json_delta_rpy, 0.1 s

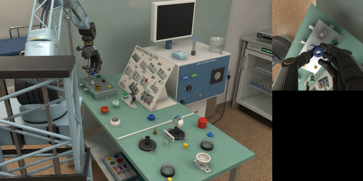R 845 -80 132, 5 -3 -100, 83 -55 6, 28, tips 0 -24 176, 30 14 176, 0 27 179, -30 13 176. Base. Camera -779 -287 790, 89 -4 -45, -5 -100 0

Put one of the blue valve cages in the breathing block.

{"arm": {"position": {"x": 10.7, "y": 8.7, "z": -2.5}, "grip": 0.09}}
